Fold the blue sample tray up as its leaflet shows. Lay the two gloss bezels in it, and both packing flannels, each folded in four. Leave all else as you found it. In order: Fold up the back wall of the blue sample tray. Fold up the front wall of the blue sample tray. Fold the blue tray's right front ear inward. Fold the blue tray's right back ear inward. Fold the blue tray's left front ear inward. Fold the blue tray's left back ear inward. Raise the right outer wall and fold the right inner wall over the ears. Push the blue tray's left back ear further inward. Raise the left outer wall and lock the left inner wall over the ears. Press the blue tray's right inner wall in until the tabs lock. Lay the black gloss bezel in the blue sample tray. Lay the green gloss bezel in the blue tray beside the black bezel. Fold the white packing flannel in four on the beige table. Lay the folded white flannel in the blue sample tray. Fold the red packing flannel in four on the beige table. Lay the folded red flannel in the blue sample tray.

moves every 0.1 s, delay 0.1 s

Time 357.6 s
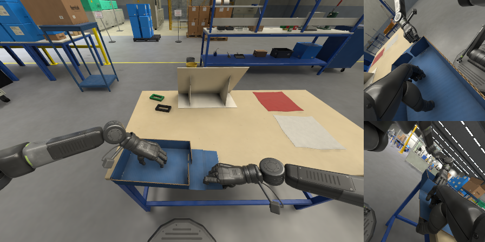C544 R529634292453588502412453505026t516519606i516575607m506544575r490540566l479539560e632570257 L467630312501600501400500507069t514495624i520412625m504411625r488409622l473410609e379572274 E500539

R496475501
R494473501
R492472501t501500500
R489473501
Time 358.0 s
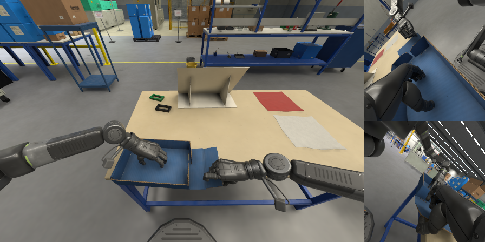C544 R528625292453588502412453505026t516518607i516575607m506544575r490540566l479539560e633566256 L467630312501600501400500507069t514495624i520412625m504411625r488409622l473410609e379572274 E500539

R487475502500500499500
R485478502500500497500
R484480502500500494500
R482481502499500492500
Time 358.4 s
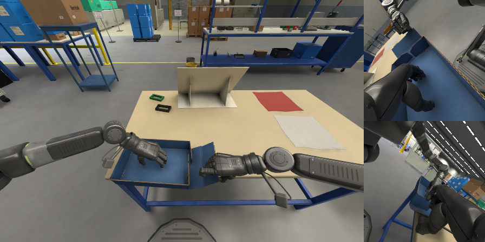C544 R523616293455589502411455505026t517518607i516575607m506544575r490540566l479539560e632563259 L467630312501600501400500507069t514495624i520412625m504411625r488409622l473410609e379572274 E500539

R480482502499500491500
R478484502499500490500t499500499
R477486502499500489500
R481489502499501491500t499501499e477468531
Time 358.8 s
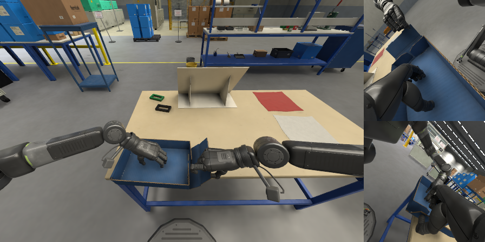C544 R516610293466594501406466504026t517518607i516575607m506544575r490540566l479539560e627554270 L467630312500600501400500507069t514495624i520412625m504411625r488409622l473410609e379572274 E500539

R489494502t500501499e488480516
Rt500501500
hold
hold
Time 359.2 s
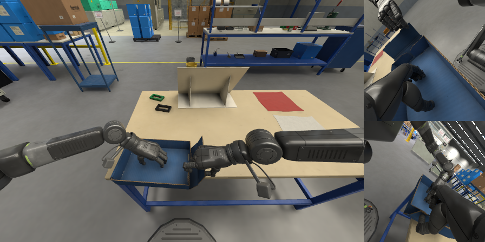C544 R513608293472596501404472506026t516519606i516575607m506544575r490540566l479539560e622546277 L467630312500600501400500507069t514495624i520412625m504411625r488409622l473410609e380572274 E500539

hold
hold
hold
R499500501
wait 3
R499500501500500498500i500495501
R499500501500500496500t499500500
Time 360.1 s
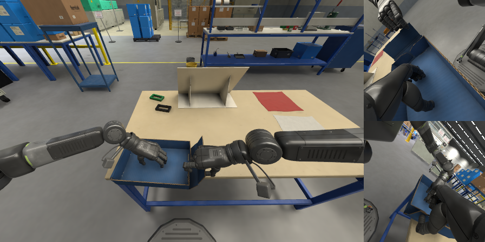C544 R513608293472596501404472506026t516519606i516575607m506544575r490540566l479539560e622546277 L467630312500600501400500507069t514495624i520412625m504411625r488409622l473410609e379572274 E500539

R499499501500500494500i501495500
R499499501500500494500i501495500
R499499501500500494500i501495500
R500499501500500494500i500495500
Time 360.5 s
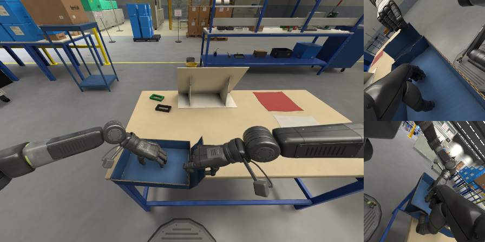C544 R513608294479598501402479506023t516518607i517568608m506544575r490540566l479539560e619543280 L467630312500600501400500507069t514495624i520412625m504411625r488409622l473410609e380572274 E500539

R499499501500499495500i500495500
R499499501500500495500i500495500
Rt501500500i501495500
R500499501500500498500i501495500
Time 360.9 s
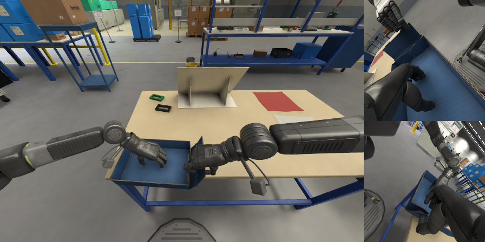C544 R513608294486599501401486505020t516518607i518562608m506543575r490540566l479539560e617540282 L467630312500600501400500507069t514495624i520412625m504411625r488409622l473410609e380572274 E500539

R500500500i500495500
Ri500495500
Ri501495500
Ri501494500
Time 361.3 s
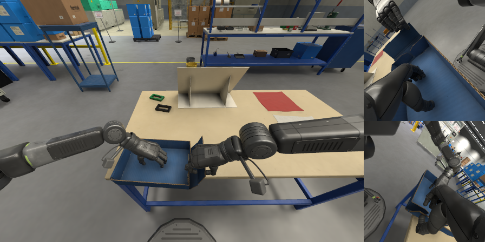C544 R513608294486599501401486505017t516518607i518556608m506543575r490540566l479539560e616539282 L467630312500600501400500507069t514495624i520412625m504411625r488409622l473410609e380572274 E500539

Rt500502499i500499499m500500499
Rt500506499i500497497m500500498r500500499l500500498
Rt500510498i501495495m500500497r500500497l501500497
Rt501511497i502492495m500500497
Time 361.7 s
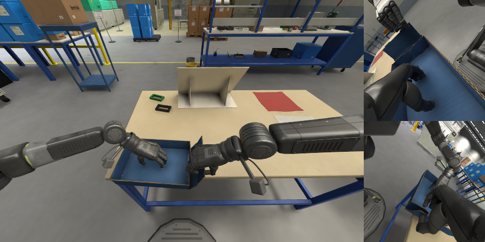C544 R513608294486599501401486505011t516522606i519552606m506544573r490540565l478539559e616539282 L467630312500600501400500507069t514495624i520412625m504411625r488409622l473410609e380572274 E500539

Ri501495497m500500497r500500497l501501497
Rt502509498i501493498m500500497r500500497
Rt501509498i501493498m500500497r500500497l500500498
Ri501492497m500500497r500500497l500500498
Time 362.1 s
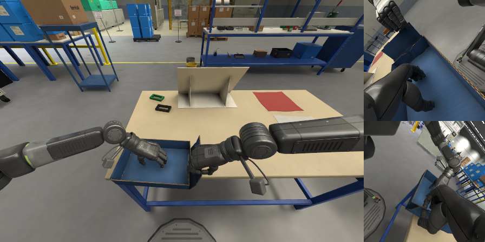C544 R513608294486599501401486505000t517531605i520546604m506544569r490540561l479540555e616539282 L467630312500600501400500507069t514495624i520412625m504411625r488409622l473410609e380572274 E500539

Rt501508496i502491495m500500497l500500498
Rm500500497r500501497l500501498
Ri502490493m500500497l500501498
R497502501499500498500
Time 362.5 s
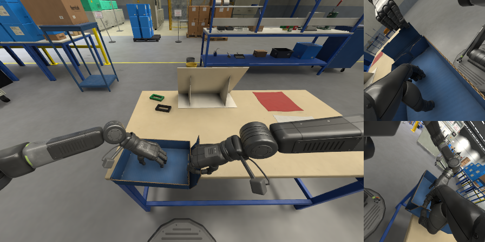C544 R513607294486599501401486505000t517533607i520547606m506544565r490540558l479540553e616539282 L467631312500600501400500507069t514495624i520412625m504411625r488409622l473410609e379572274 E500539

R489502502499500493500m500501498r500501499l500501499
R482502503498500488500e462476528
R477502503498500484500
R477503503498500482500t501506495r499501499l500501499
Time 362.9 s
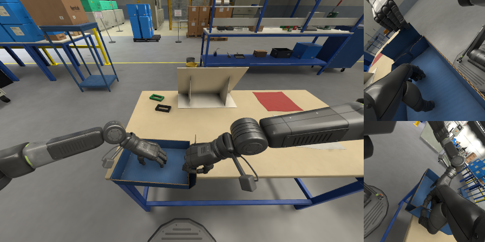C544 R509607294496600500400496505000t517534607i520548606m506545563r490541557l478541552e610535287 L467631312501600501400500507069t514495624i520412625m504411625r488409622l473410609e379573274 E500539

R477504503499500481500
R477506503499500481500
R479508503499500481500
R483509503498500482500
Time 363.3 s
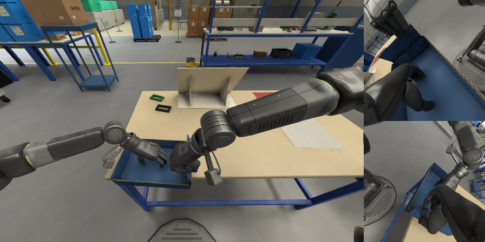C544 R502608295521598499402521505000t517534607i520548606m506545563r490542556l478542551e590524297 L467631312500600501400500507069t514495624i520412625m504411625r488409622l473410609e380573274 E500539

R489510502498500483500
R494511502499500484500e459495508
R499511501499500485500e465495505
R503511501499500487500
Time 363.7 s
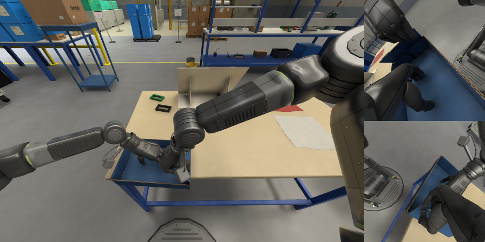C544 R498610295542591497409542505000t518534606i520549607m506545563r490542556l478542551e571521302 L467631312500600501400500507069t514495624i520411625m504410625r488409622l473410609e380572274 E500539

R508511500499500489500t500505496i503488491r500501500
R510511500499499492500
R511511500499499494500
R510511500499500497500e503512505
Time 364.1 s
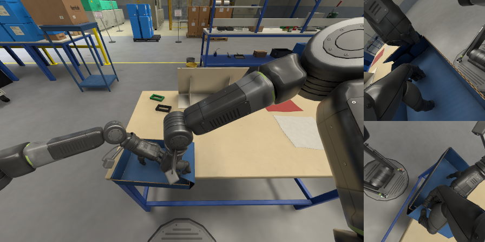C544 R501613295554584497416554505000t518534606i520549607m506545563r490543556l478542551e563520303 L467631312500600501400500507069t514494624i520411625m504410625r488409622l473410609e380573274 E500539

R510510500e509513505
R510510500e512515505
R509508500i503487489e511514504
R506507500e509513504
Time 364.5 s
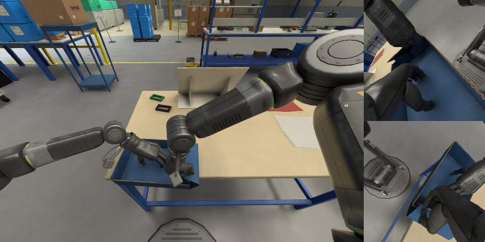C544 R505616294556583497417556505000t517534607i519549608m506545563r490543556l478542551e565523304 L467631312500600501400500507069t514495624i520411625m504410625r488409622l473410609e380572274 E500539

R503505501t499504497e506510503
R501503501
hold
hold
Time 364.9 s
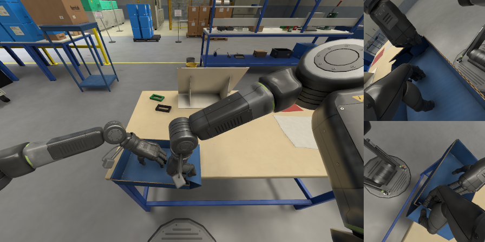C544 R506617294556583497417556505000t517533607i520549608m506545563r490543556l478542551e567527305 L467631312500600501400500507069t514495624i520411625m504410625r488409622l473410609e380572274 E500539

R504497501500499507500t500507495i504484486
R509494501501499513500t500508497i503485488
R517491501501500519500t500503498i501494496
R521491500501500520500t500499500i500501500
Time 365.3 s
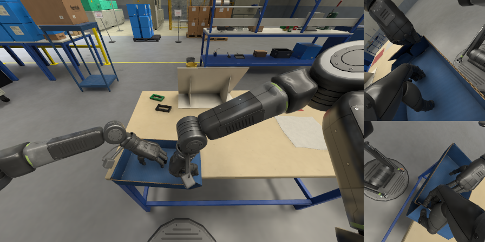C544 R508616294548588498412548505000t518533607i520549608m506545563r490543556l478542551e573527304 L467631312500600501400500507069t514494624i520411625m504410625r488409622l473410609e380572274 E500539

R523492500501500522500i500502501
R523495500501500522500t499497500i499502501
R521498499501500522500t499497500i499503501e562524467
R517498499501500520500t500497500e552523467
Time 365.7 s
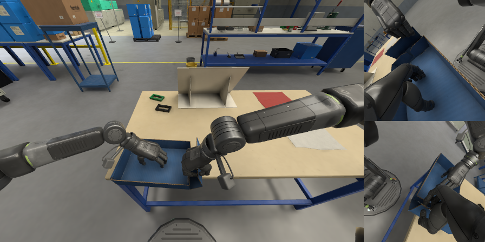C544 R515613294521598499402521506001t517531607i520550608m506545563r490543556l478542551e598532296 L467631312500600501400500507069t514495624i520411625m504410625r488409622l473410609e380572274 E500539

R512495499501500519500t500493500i499511500m500499504r500499502l500499501e543521468
R510491500501500517500t500498500i499508500m500499507r500497504l501498505
R508486502501500513500t500495500i499511499m500499507r500498506l500499503
R508482505501500511500i499506499m500500506r500499504l501498505
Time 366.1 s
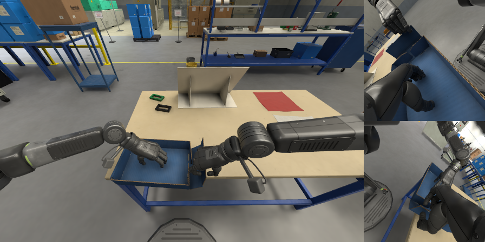C544 R519611294497600500400497506011t517526607i518560609m506543568r490541559l478541554e616540283 L467630312500600501400500507069t514495624i520412625m504411625r488409622l473410609e380572274 E500539

R513481510500500511500t499492500i498509499m500500504l500500503
R520483514500500512500t499496499i499505500m500500503r500500502
R526490516500500512500t498492502i499508500r500500502l500500502
R528497517501500513500t499495502i499505500r500500502
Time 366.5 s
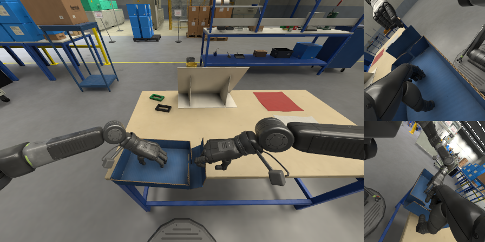C544 R524604298482598501402482506022t516519607i517569608m506543574r490540563l478540557e625546272 L467630312500600501400500507069t514495624i520412625m504411625r488409622l473410609e380572274 E500539

R529505517501500513500t499491509i499509501r500500502
R528510516501499513500t500495507i500504500r500500502l501500501
R526516514501499512500t500494507i499507505
R522520512501499512500t499496506i499506506l501499501
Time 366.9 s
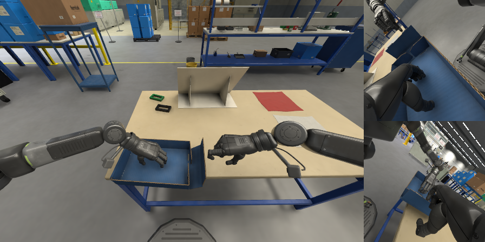C544 R534606304465594501406465505035t515510615i516577608m506543574r490540565l479540559e632555259 L467630312500600501400500507069t514495624i520412625m504411625r488409622l473410609e379572274 E500539

R517520510501500510500t499498502i499504505
R511516506501500508500t500501498
R505509503t500503495
Rt500503495
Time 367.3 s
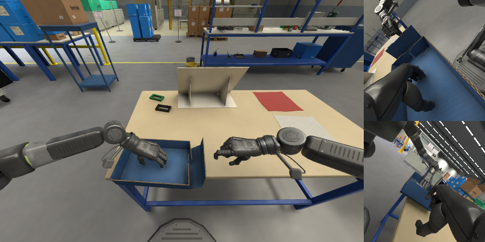C544 R540613307453588502412453505040t515508617i515583614m506543574r490540566l479539560e634560255 L467630312501600501400500507069t514495624i520412625m504411625r488409622l473410609e379572274 E500539

Rt500502497
R498500501500500500500
hold
hold
hold
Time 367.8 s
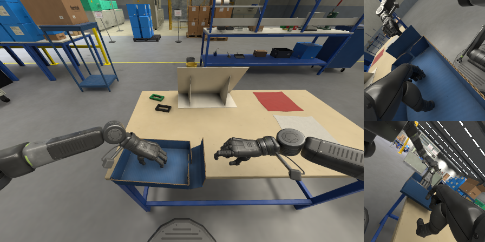C544 R540613307453588502412453505037t515511613i515583614m506543574r490540566l479539560e634561255 L467630312500600501400500507069t514495624i520412625m504411625r488409622l473410609e379572274 E500539

Rt500499501i500501501m500500501
Rt501495505i501507506m499501512r500499505l500500501
Rt503488510i503515510m498512533r499501525l501498514
Rt497482508i504519507m498542546r497526550l499510538
Rt498484504i505514503m499554536r498560548l493541546
Rt501491501m500543515r499560526l491562527
